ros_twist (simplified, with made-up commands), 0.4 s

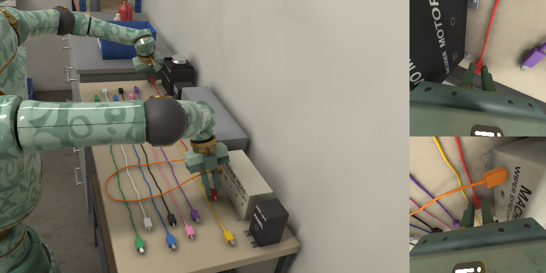R 584 -149 28, 20 -31 -93, 98 0 21, 16. L 585 553 30, 28 31 -91, -96 2 -29, 16. Base. Camera 211 -843 705, 36 76 -54, 93 -35 12

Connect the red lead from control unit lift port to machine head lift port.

right_twist: {linear: {x: -0.007, y: -0.002, z: 0.015}, angular: {x: 0.00, y: 0.00, z: 0.04}}
right_gripper: {position: 0.000}
left_twist: {linear: {x: -0.006, y: -0.008, z: 0.028}, angular: {x: 0.00, y: 0.00, z: 0.00}}
left_gripper: {position: 0.000}
cmd_vel: {linear: {x: 0.000, y: 0.000}, angular: {z: 0.000}}
